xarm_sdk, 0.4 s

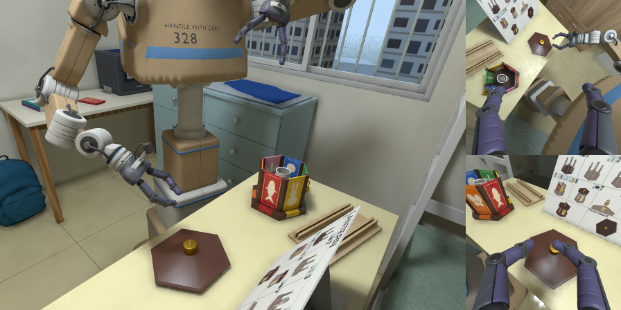R 372 -230 173, 55 62 -55, 76 -65 1, 29, tips 0 -23 145, 0 23 146. L 263 101 521, 14 -47 -87, -55 -77 33, 126, tips 0 75 146, 0 -74 147. Base. Camera 914 -453 597, -72 53 -45, 56 82 7
right.set_servo_cartesian([372.5, -230.1, 173.2, 178.7, -56.4, 50.2])
right.set_gripper_position(198)
right.move_thumb(0.0, -23.3, 145.4)
right.move_index(0.0, 22.6, 146.3)
left.set_servo_cartesian([263.2, 100.7, 521.1, 159.1, -21.4, -27.4])
left.set_gripper_position(850)
left.move_thumb(0.0, 74.6, 146.0)
left.move_index(0.0, -74.1, 146.5)
base.move(0.0, 0.0, 0.0)

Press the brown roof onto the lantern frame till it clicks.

right.set_servo_cartesian([415.6, -236.5, 112.1, 179.6, -54.9, 46.9])
right.set_gripper_position(199)
right.move_thumb(0.0, -23.2, 145.4)
right.move_index(0.0, 23.2, 146.3)
left.set_servo_cartesian([263.1, 100.6, 521.1, 159.2, -21.4, -27.5])
